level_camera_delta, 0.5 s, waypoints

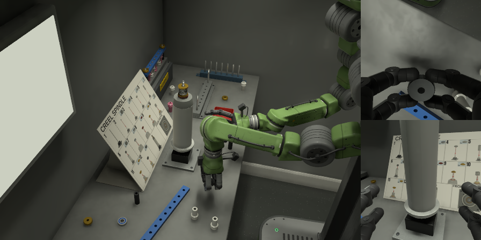R 121 888 1113, -99 9 -5, -5 0 100, 110, tips 18 -63 147, 18 63 147, -18 63 147, -18 -63 147. L 115 981 904, 0 100 0, 14 0 -99, 6, tips 18 12 130, 18 -10 131, -18 -11 131, -18 12 130. Base. Camera 1812, 1 61 79, 100 -1 0

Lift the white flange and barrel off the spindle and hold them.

R500546500500500500499t500500500i500500500m500500500r500500500 L499546500500500500494t500497498i500508495m500508496r500492496 B500500500
